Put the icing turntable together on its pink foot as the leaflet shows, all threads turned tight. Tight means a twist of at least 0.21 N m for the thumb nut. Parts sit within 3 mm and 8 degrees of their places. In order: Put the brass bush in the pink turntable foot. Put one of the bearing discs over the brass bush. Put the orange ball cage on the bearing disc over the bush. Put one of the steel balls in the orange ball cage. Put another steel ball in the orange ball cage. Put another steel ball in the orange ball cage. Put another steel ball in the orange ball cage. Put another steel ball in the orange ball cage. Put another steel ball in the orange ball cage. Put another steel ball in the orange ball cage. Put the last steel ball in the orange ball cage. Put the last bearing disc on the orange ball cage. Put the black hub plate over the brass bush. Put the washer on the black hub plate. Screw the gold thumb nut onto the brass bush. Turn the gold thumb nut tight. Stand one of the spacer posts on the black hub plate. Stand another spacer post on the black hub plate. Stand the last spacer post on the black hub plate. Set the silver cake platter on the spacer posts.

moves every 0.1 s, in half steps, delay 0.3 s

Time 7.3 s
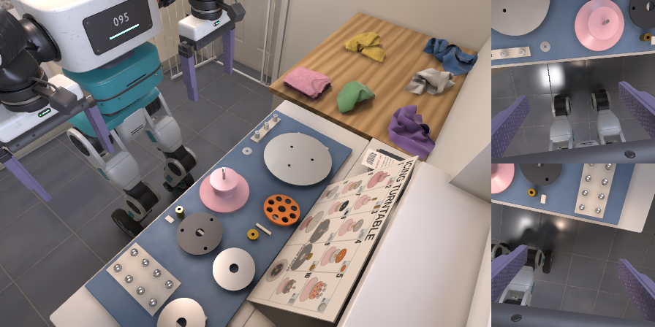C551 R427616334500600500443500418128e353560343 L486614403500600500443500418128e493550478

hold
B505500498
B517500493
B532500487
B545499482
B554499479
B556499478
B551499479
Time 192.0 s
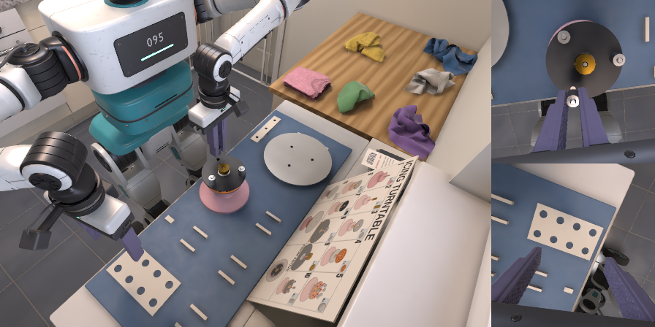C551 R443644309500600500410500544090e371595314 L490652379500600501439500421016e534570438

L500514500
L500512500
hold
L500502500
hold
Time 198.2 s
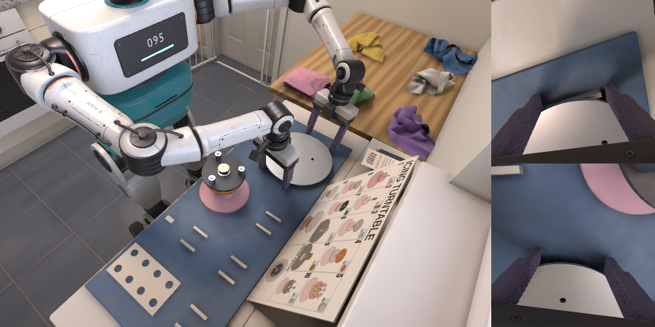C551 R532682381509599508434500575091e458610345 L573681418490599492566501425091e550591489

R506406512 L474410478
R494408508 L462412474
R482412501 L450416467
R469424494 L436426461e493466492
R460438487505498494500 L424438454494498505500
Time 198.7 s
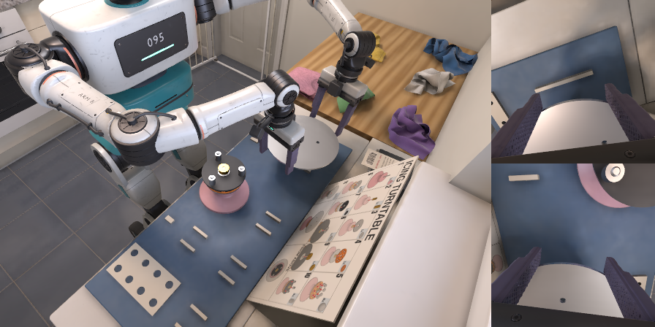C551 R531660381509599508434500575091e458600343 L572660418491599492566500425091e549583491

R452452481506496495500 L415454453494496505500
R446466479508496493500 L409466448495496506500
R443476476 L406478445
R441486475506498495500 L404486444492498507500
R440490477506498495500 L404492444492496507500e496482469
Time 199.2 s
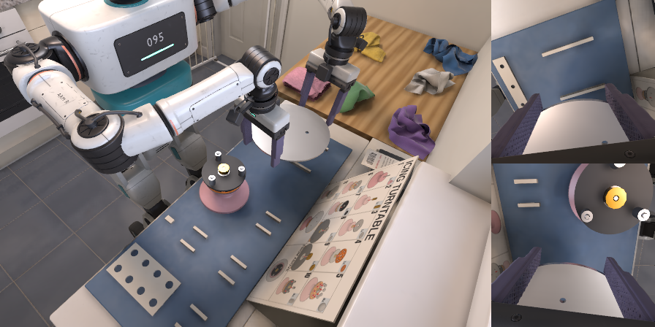C551 R517645373509599508433500574091e448592333 L558644411491599492567500426091e547575490

R440492477506498495500 L404494444e494478462
R438492475506498495500 L404494444
R440494477506496495500 L404494444492496507500
R441494475 L406494445
R440496477506498495500 L405494443
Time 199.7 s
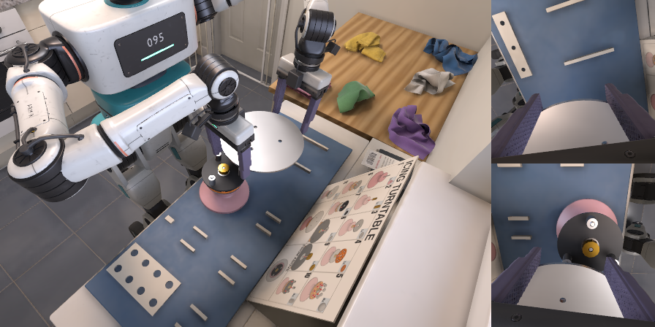C551 R497643361509599508431501572091e430593319 L537643400492599493569501428091e546570481

R447502480506498495500 L412500447492496507500
R461512488 L426512456
R480522497506498495500 L447520464e495500471
R497530508 L464526472
R506526515 L474524478
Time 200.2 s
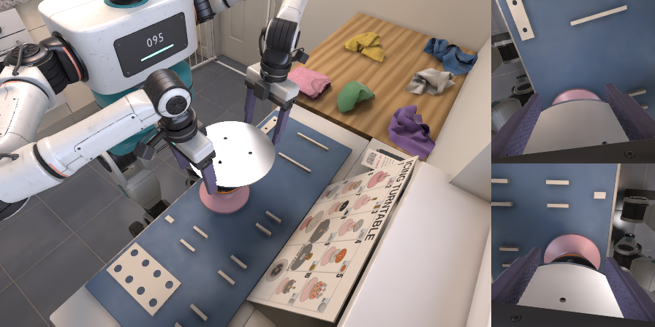C551 R479644351509599508429500571091e410595312 L518644390492599493571501429091e544566468

R512514517 L480512480
R512502517 L482500481
hold
R514496518 L483494482
hold
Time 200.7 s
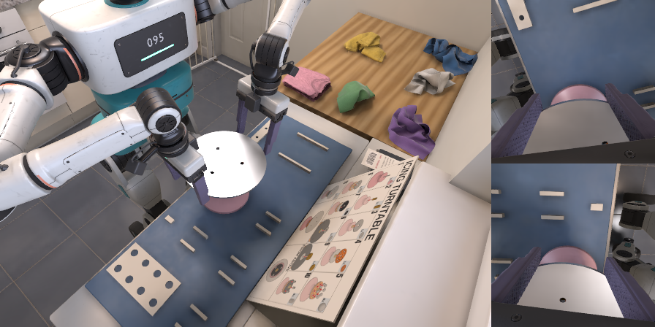C551 R475651349508599508429500570091e403599311 L514651388491599493571501429091e543568463

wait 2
R513498520 L483494482
R511502519506502495500 L483496482491500505500
R511504519 L483500479
R512504517 L483500482492500504500
R514502518 L483502482
R514502518 L483502482
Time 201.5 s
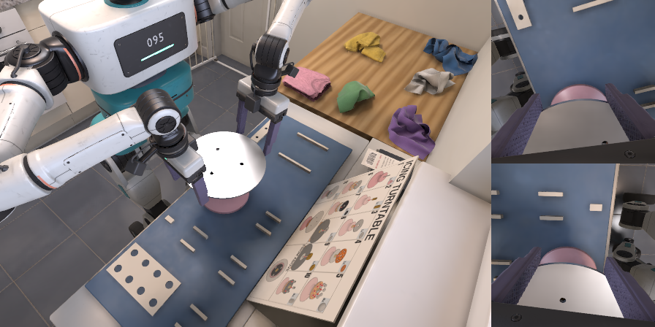C551 R475652349508599508430500571091e403599311 L514652388491599493570501429091e543568463

R515502517 L483502482
R515502517 L483500482
R514502518 L483500482
R514502518 L483500482
hold
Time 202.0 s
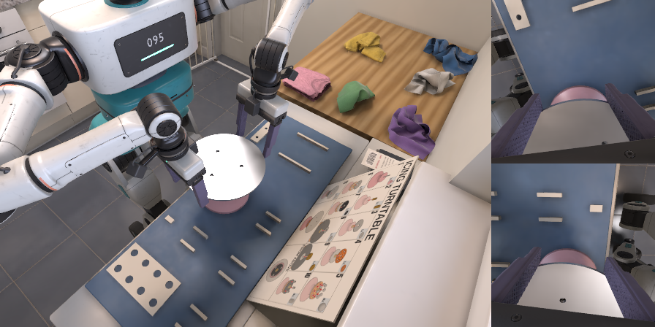C551 R475654349508599508430500571091e403600311 L514654388491599493570501429091e544569462

hold
hold
R509498512 L489498489
R502500507 L495500494
R497500500 L502500501
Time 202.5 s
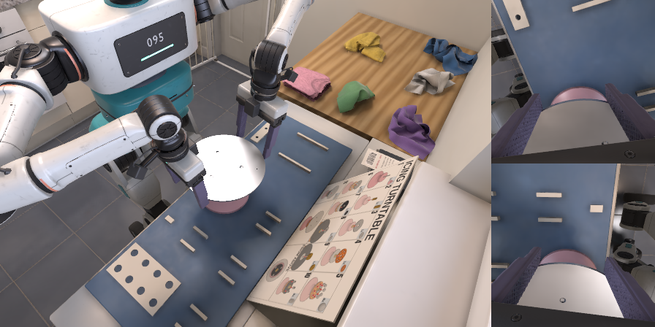C551 R475655349508599508430500571091e403601311 L514655388491599493570501429091e544569462

R489498491 L510498507
R481494483 L518494516
R476488479501500498500 L523486523
R472474474 L529472528
R467458467 L533460533
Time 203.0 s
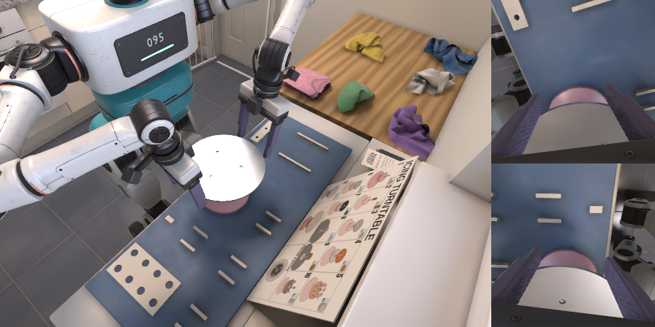C551 R473654347511599511430500571090e399601311 L515655389489599490570500429090e545570465

R466446466 L534448534e497482550
R469442468 L531442532
R474448475 L525448527
R482460481 L518460519
R490480490 L511478509
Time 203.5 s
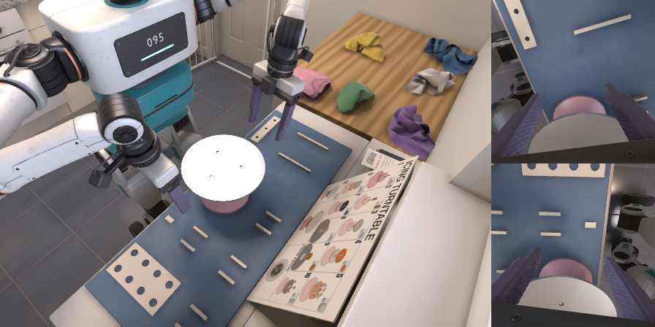C551 R465644339512599511430500571090e389598311 L523644397489599489571500429090e545569477

hold
hold
R500500500
hold
hold
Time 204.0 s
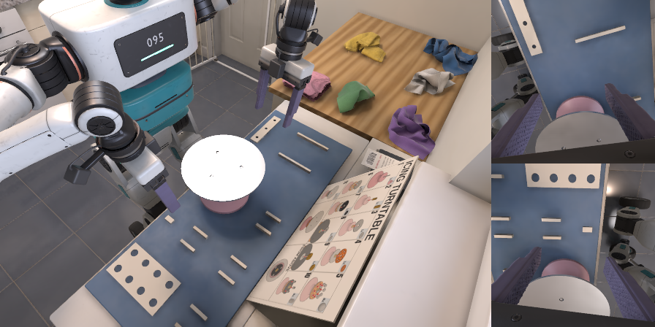C551 R462637336511599511430500571090e385595311 L527637401489599489570500429090e545567482

hold
hold
hold
hold
hold
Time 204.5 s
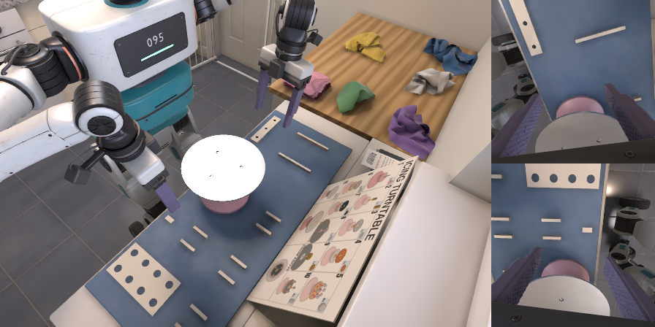C551 R462637336511599511430500571090e385595311 L527637401489599489571500429090e545567482

hold
hold
hold
hold
hold
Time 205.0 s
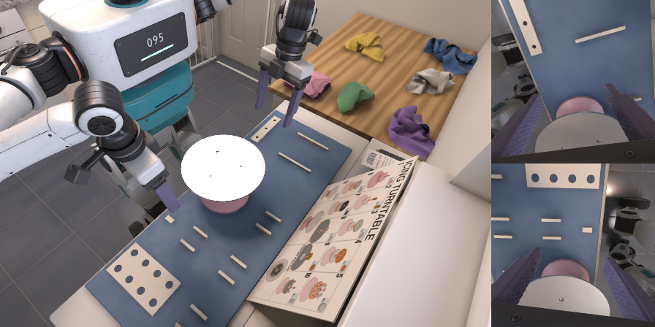C551 R462637336511599511430500571090e385595311 L527637401489599489571500429090e545567482

done
